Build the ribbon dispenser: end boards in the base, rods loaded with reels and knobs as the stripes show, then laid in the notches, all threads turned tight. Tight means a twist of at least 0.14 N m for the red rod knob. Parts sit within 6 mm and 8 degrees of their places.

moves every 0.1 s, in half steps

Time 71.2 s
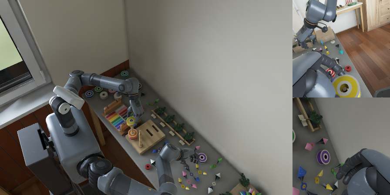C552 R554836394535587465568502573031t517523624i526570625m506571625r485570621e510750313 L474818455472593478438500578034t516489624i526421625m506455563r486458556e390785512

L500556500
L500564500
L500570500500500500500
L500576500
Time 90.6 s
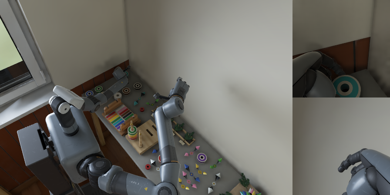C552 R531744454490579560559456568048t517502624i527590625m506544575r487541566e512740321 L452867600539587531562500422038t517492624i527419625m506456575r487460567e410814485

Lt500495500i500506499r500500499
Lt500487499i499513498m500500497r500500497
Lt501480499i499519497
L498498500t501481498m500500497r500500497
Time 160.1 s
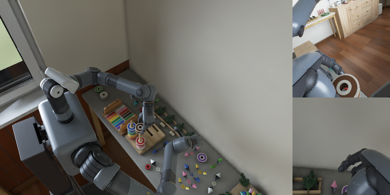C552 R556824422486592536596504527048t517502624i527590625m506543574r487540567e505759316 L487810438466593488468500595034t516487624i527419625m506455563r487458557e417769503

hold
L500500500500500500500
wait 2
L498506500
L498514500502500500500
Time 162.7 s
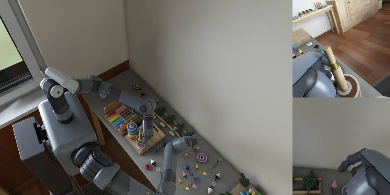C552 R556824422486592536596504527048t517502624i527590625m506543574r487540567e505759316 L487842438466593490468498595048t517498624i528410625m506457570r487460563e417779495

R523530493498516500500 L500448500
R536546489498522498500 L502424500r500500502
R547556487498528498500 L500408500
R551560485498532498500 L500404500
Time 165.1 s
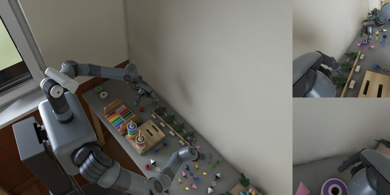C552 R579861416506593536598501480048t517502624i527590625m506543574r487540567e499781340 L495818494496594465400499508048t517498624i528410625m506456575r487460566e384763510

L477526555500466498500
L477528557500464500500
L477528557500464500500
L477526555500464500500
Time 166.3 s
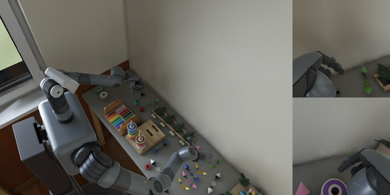C552 R579861416506593536598501480048t517502624i527590625m506543574r487540567e499781340 L481835532524593473426500432048t517498624i528410625m506456575r487460566e367772501

L487516532500478500500
L493510519500488500500
hold
hold
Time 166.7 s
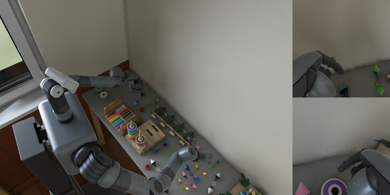C552 R579861416506593536598501480048t517502624i527590625m506543574r487540567e499781340 L480837537527593476434500425048t517498624i528410625m506456575r487460566e367775498

L500498498
R500502500
R500508500
R500516500t500502500i500499500
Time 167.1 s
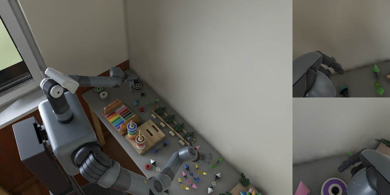C552 R579862416506593536598501480048t517502624i527590625m506543574r487540567e499781340 L480837536527593476433500425048t517498624i528410625m506456575r487460566e367775498

R500524500t500504500i500496500
R500526500
R500524500t500504500i500496500
R498520500t500503500i500496500
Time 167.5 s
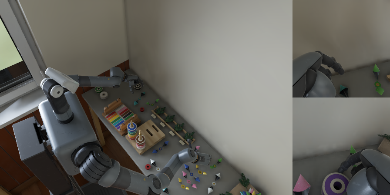C552 R579868416506593536598501480042t517506624i527585625m506543574r487540567e497783344 L480837536527593476433500425048t517498624i528410625m506456575r487460566e367775498

Rt500503500i500496500
Rt500503500i500496500
R500500500i500496500
Rt500502500i500496500
Rt500501500i500498500
Rt500509500i499491499m500500498r500500498
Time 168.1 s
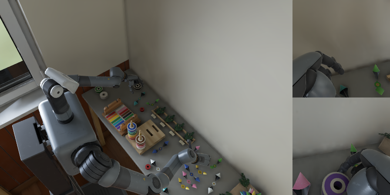C552 R579869416506593536598501480037t517509624i527581625m506543574r487540567e497784345 L480837536527593476433500425048t517498624i528410625m506456575r487460566e367775498

R500496500t501517499i499484498m500500497r500500497e507492497
R500474500t501519498i499482497m500500497
R502448500t502521497i499480496m500500497r500500497
R500422498m500500497r500500497
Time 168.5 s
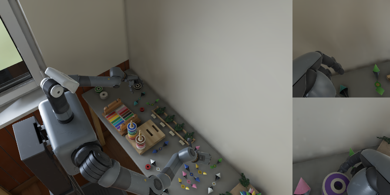C552 R579865416506593536598501480034t516511624i526579625m506544571r487540564e499781341 L480837537527593476433500425048t517498624i528410625m506456575r487460566e367775498

R500402500i498480496m500500497r500500497
R500392500m500500497r500500497e524458451
R498392502e525454457
R493400507500496500500t504520498m500500497r500501497e519460467
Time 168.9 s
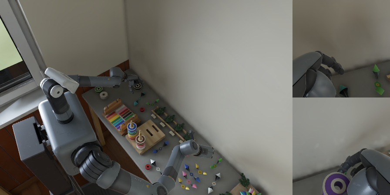C552 R579840416507593536598501480034t515511623i526579625m506544567r487540560e503773330 L480837536527593476433500425048t517498624i528410625m506456575r487460566e367775498

R486414514500492500500e516466476
R471434530500484502500
R455452546500476502500m500501498r500501499
R441468558500470500500
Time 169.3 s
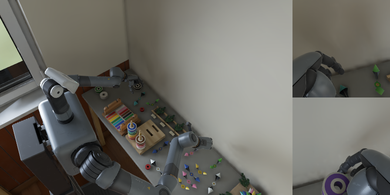C552 R573825422502593536600501491034t516511624i526579625m506544565r487541557e506767327 L480837536527593476433500425048t517498624i528410625m506456575r487460566e367775498

R431478568500464500500
R426484574500462500500e510492516
R425484569500462500500
R426484562500462500500
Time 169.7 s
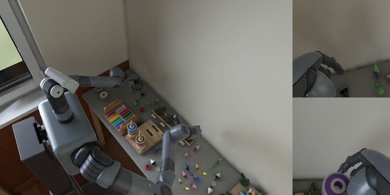C552 R557821438493593535598500519035t516511624i526579625m506545564r487542557e507766329 L480837536527593476433500425048t517498624i528410625m506456575r487460566e367775498

R423484553500462502500
R419484538500464502500
R413484525502464500500e505486493
R410484517502464500500
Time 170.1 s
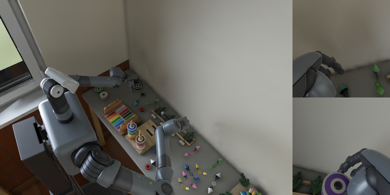C552 R538817447483593532589500546035t516511624i526579625m506545564r487542557e508764330 L480837537527593476433500425048t517498624i528410625m506456575r487460566e367775498

R407484512500462500500
R405482512500462500500
R405482512500462502500
R407484510500462502500
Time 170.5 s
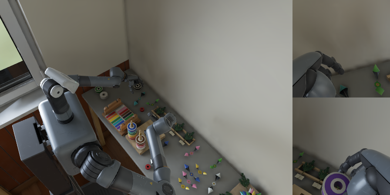C552 R517813450475593526572500569035t516511624i526579625m506545564r487542557e509762329 L480837536527593476433500425048t517498624i528410625m506456575r487460566e367775498

R409484510500464502500e511482508
R409484510500464500500
R409484512500464500500t504521497i498480496r500501499
R407484514500462502500
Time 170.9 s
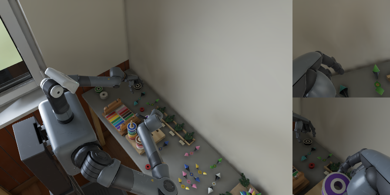C552 R497810452469593518550500586035t516511624i526579625m506545564r487542557e511759331 L480837536527593476433500425048t517498624i528410625m506456575r487460566e367775498

R405484512500462502500
R413490511500466500500
R426500509500470500500
R445512506500478502500
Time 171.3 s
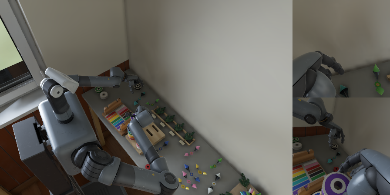C552 R478808454465593509526500597035t517511623i526579625m506545564r486543556e513759338 L480837536527593476433500425048t517498624i528410625m506456575r487460566e367775498

R467518503500488500500e502502516
R486514502e500500510
Re500500502
R500500500500500502500
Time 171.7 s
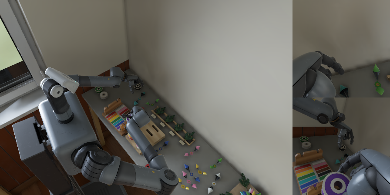C552 R473811455464593507520500598035t517511623i526579625m506545564r486543556e513759340 L480837537527593476433500425048t517498624i528410625m506456575r487460566e367775498

hold
hold
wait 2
R502500498
hold
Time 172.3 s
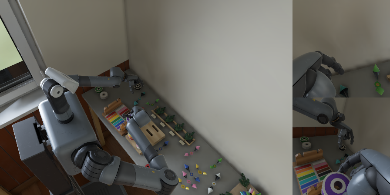C552 R473811455464593507520500598035t517511623i526579625m506545564r486543556e513759340 L480837536527593476433500425048t517498624i528410625m506456575r487460566e367775498

hold
hold
R498506498
R498512498
R500520500498500500500
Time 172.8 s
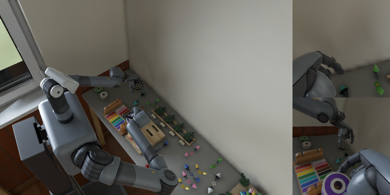C552 R473812454464593507520500598035t517511623i526579625m506545564r486543556e513759340 L480837536527593476433500425048t517498624i528410625m506456575r487460566e367775498

R500526500
R500530500
R498532500
R500534500
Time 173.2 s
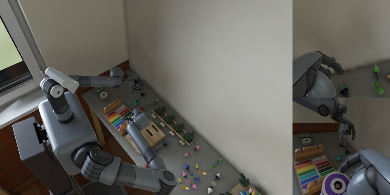C552 R473819455464593506520501598035t517511623i526579625m506545564r486543556e511763341 L480837536527593476433500425048t517498624i528410625m506456575r487460566e367775498

R500534500
R500534500
R498530500t503516499i499485498
R500524500t501505500i500495500
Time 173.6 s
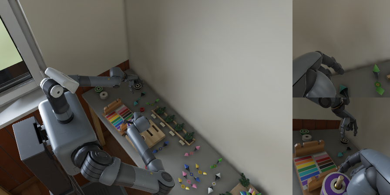C552 R473826455464593506520501598035t517511624i526579625m506545564r486543556e509767341 L480837536527593476433500425048t517498624i528410625m506456575r487460566e367775498

R500518500t500499500i500501500
R500510500t500499500i500501500
Rt500498500i500501500
Rt500498500i500502500
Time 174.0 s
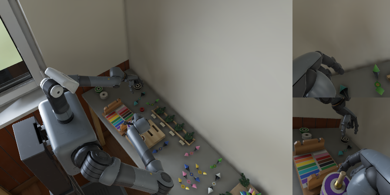C552 R473828455464593506520501598039t517508624i527581625m506545564r486543556e508768341 L480837536527593476433500425048t517498624i528410625m506456575r487460566e367775498

Rt500495500i501506500m500500502r500499502
Rt500493500i501509500m500499506r500499505
Rt500496500m500500506r500499505
R500494498i500503500m500500506r500499505 L499500504
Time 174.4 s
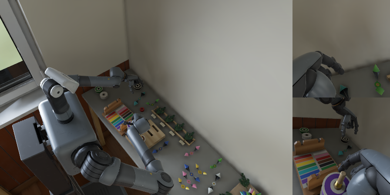C552 R473828455464593506520501598048t516502624i527590625m506544569r487542561e508768341 L480837537527593476433500425048t517498624i528410625m506456575r487460566e367775498

R500472498m500500505r500499505 L498500528
R502446500m500500504r500499505 L498500554
R508424503500500498500m500500503 L496504576
R513410508503500496500 L494512590
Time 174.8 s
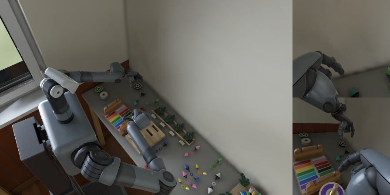C552 R474815455465593507520500598048t517502624i527590625m506544574r487540566e511763340 L479838550527593476433500425048t517498624i528410625m506456575r487460566e371772502

R528408512505502493500e522448501 L494526592
R544410517508504489500e520448501 L495544584
R558414521510506487500e516454500 L498564564
R563418526510506485500e514460502 L499576546
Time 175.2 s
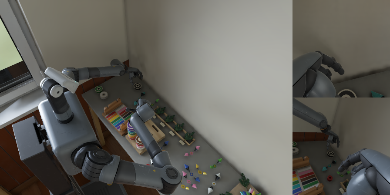C552 R485796459474595514524492597048t517502624i527590625m506544575r487540566e515752340 L479849567527593476433500425048t517498624i528410625m506456575r487460566e384771505

R565422526513506484500e512460504 L498572526
R565422526513508484500 L498560512
R565420526513508484500 L499536504
R565420526513506484500
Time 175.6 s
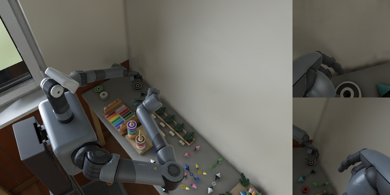C552 R500778466487596524527480594048t517502624i527590625m506544575r487540566e518744341 L479860569527593476434500425048t516498624i528410625m506456575r487460566e396775503

R565420526513506484500
R565420526513508482500
R565420526513508482500
R565420526513506484500e504466513 L500500500500500498500
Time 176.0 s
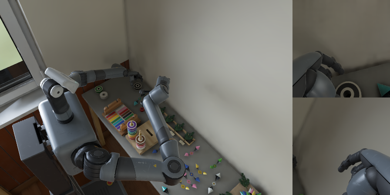C552 R513763471499595532528469591048t517502624i527590625m506544575r487540566e519737343 L478860569527593476434500425048t516498624i528410625m506456575r487460566e396775503

R565420526513506484500e504464515
R563424526513508484500
R551438522510506485500
R540452516508504489500
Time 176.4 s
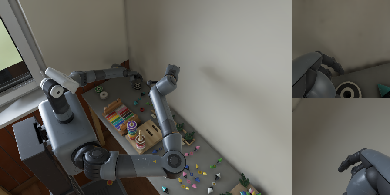C552 R528746477513591540528458586048t517502624i527590625m506544575r487540566e519731347 L479860569528593477434501425048t516498624i528410625m506456575r487460566e395776503

R523474508505502495500
hold
R500498500
hold
hold
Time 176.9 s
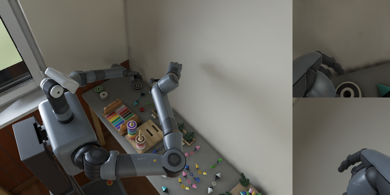C552 R530743478514590541528456585048t517502624i527590625m506544575r487540566e520730348 L478860569528593477434501425048t516498624i528410625m506456575r487460566e395776503

L500508500
L500518500t500499500i500503500
L500524500t500497500i499505500
L500524500
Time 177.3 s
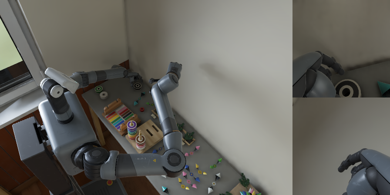C552 R530743478514590541528456585048t517502624i527590625m506544575r487540566e519730348 L478863570528593477434501425046t517497624i527412625m506456575r487460566e399777502

L500524500t500497500i499505500
L500518502t500497500i499505500
L498512500i499505500
Lt500498500i499505500
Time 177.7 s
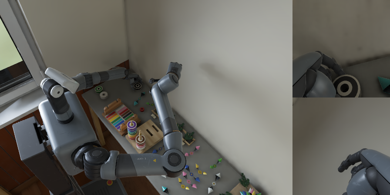C552 R530743478514590541528456585048t517502624i527590625m506544575r487540566e520730348 L479867570528593477434501425039t517493624i527419625m506456575r487460566e404777501

Lt500498500i499505500
Li499505500
L500500500i500503500
Lt500490500i499510499m500500497r500500498
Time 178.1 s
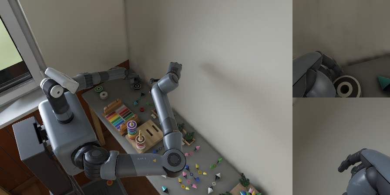C552 R530743478514590541528456585048t517502624i527590625m506544575r487540566e519730348 L478867570528593477434501425037t517493624i526422625m506456575r487460566e404777500

L500494500t501482499i499516497r500500497
L500472500t501480498i498518496m500500497
L500446500t502479498i498520496m500500497r500500497
L498420498t503479498m500500497r500500497
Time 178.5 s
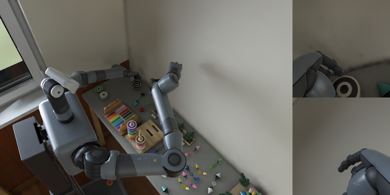C552 R530743478514590541528456585048t517502624i527590625m506544575r487540566e519730348 L479859570527593477434501425035t515491624i526423625m506456571r487460563e397776503

L499406494500502500500t504479498m500500497
R498500498 L501402480500508500500i498520495m500500497r500500497e436454525
L505404466498516500500e442450522
L506414448498524500500m500500497r500499497e449452516
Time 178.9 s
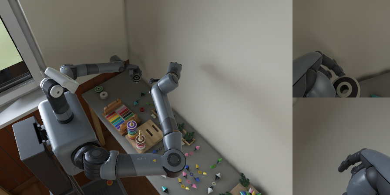C552 R530744478514590541528456585048t517502624i527590625m506544575r487540566e520730348 L479838564525593475428501431035t515491624i526424625m506456567r487460559e382767508

L508422434498530500500
L507424426498534500500m500500497
L508424424498536500500m500499498r500499499
L509422425498536500500
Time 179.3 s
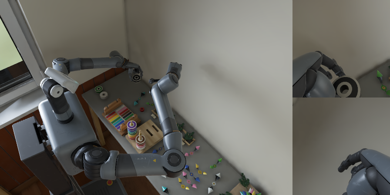C552 R530743478514590541528456585048t517502624i527590625m506544575r487540566e519730348 L480824550519594470415501448035t515491624i526424625m506456564r487459558e373757510

L509424425498536500500
L510424423498538500500
L508424420498538500500
L510430421498538500500
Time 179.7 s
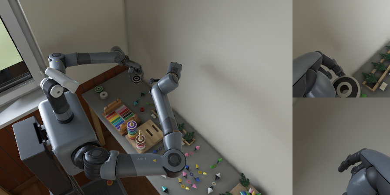C552 R530743478514590541528456585048t517502624i527590625m506544575r487540566e519730348 L481805530508594466403500476035t515491624i526424625m506455564r487458557e370749512

L510440421498538500500t505479498m500500499r500499499
L510458423498538498500
L510476423498536498500
L510488421498538500500e519508505
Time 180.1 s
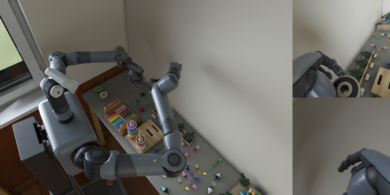C552 R530743478514590541528456585048t517502624i527590625m506544575r487540566e519730348 L482798513499593465400501504035t517491624i526424625m506455563r486457556e371748512

L511496417498538500500
L510498419500538500500
L508498420500536500500
L508500418498536500500
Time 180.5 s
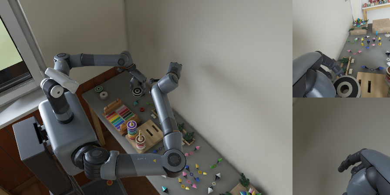C552 R530743478514590541528456585048t517502624i527590625m506544575r487540566e519730348 L483798495489593466405500532035t517491624i526424625m506455563r486457556e377751513

L509500416500538500500
L509500416500538500500
L509500416500538500500
L508500418500538500500
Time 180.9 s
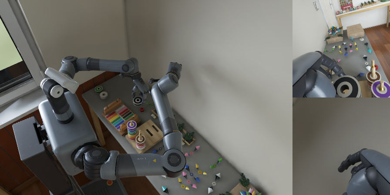C552 R530743478514590541528456585048t517502624i527590625m506544575r487540566e519730348 L485798479481594471417500556035t517491624i526424625m506455563r486457556e386757513

L508498420500536500500
L508498418498536502500
L509500416498536500500
L509500416500536500500
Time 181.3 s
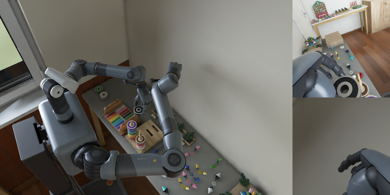C552 R530743478514590541528456585048t517502624i527590625m506544575r487540566e519730348 L486798461473593477436500577035t517491624i526424625m506455563r486457556e399762511

L506500418500536500500
L506502420500536500500
L506508424500534500500
L505524438500528500500
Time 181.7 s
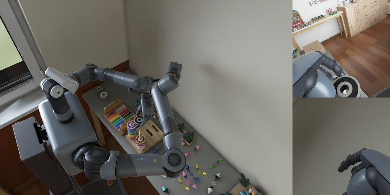C552 R530743478514590541528456585048t517502624i527590625m506544575r487540566e519730348 L487800442467593487462500592035t517491624i526424625m506455563r486457556e414766506

L505540456500518500500
L502550476498510500500
L499552492
L498534500
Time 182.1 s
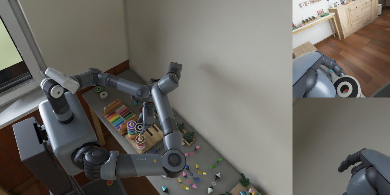C552 R530743478514590541528456585048t517502624i527590625m506544575r487540566e519730348 L487810437466593488468500595035t517491624i526424625m506455563r486457556e418770502

Lt502479498
hold
hold
L500506498502500498500
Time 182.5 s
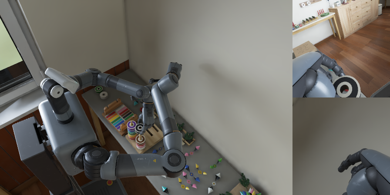C552 R530743478514590541528456585048t517502624i527590625m506544575r487540566e519730348 L488811437466593488468500595035t516491624i526424625m506455563r486457556e417771502

L500516498
L500526498e503502496
L500536498
L500542498
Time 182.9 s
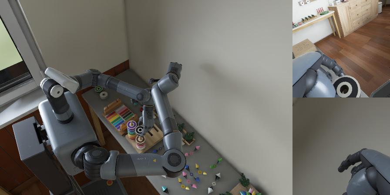C552 R530743478514590541528456585048t517502624i527590625m506544575r487540566e520730348 L488817437466594489468500595035t516491624i526424625m506455563r486457556e417772501

L500546500
L500552500
L500558500
L498560500
